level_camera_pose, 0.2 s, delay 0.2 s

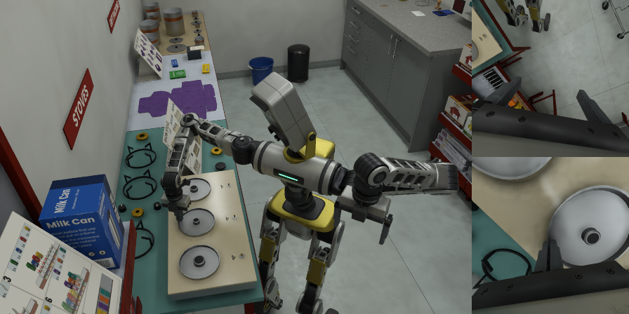R -313 1188 1142, 0 100 0, 96 -1 -29, 2. L 274 795 690, 0 100 0, 85 0 -53, 110. Base. Camera 1285, -4 61 79, 100 6 0
R422797536500600500596499471002 L569699422500600500585500447110 B500500500

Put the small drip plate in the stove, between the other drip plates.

R422797535500600501596500471022
